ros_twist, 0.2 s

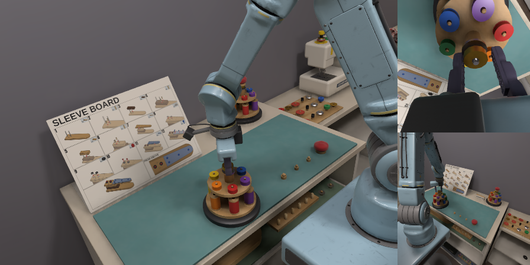R 386 184 155, -1 -1 -100, -80 60 0, 35. Camera -135 595 645, 72 -47 -51, -60 -79 -12

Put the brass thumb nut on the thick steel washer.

twist: {linear: {x: 0.010, y: -0.008, z: 0.000}, angular: {x: 0.02, y: -0.04, z: 0.17}}
gripper: {position: 0.044}
